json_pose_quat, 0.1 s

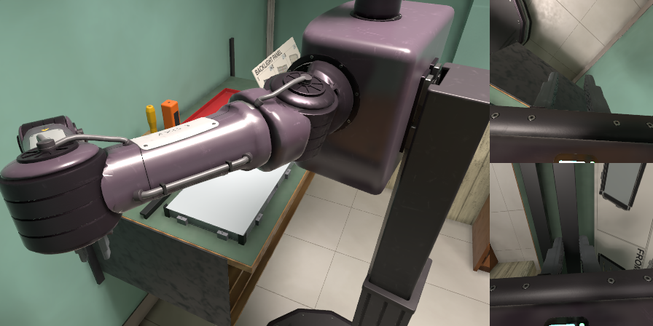R 396 -620 74, 0 1 -100, 99 15 0, 21. L 425 397 154, 0 0 -100, 73 69 0, 35. Base. Camera -122 623 755, 46 -66 -59, -82 -57 -1
{"right": {"position": [0.396, -0.620, 0.074], "rotation": [0.003, -0.650, -0.760, -0.001], "gripper": 0.021}, "left": {"position": [0.425, 0.397, 0.154], "rotation": [0.001, -0.395, -0.919, 0.000], "gripper": 0.035}, "base": [0.000, 0.000, 0.000]}

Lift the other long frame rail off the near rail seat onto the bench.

{"right": {"position": [0.398, -0.627, 0.048], "rotation": [0.000, -0.650, -0.760, 0.001], "gripper": 0.000}}
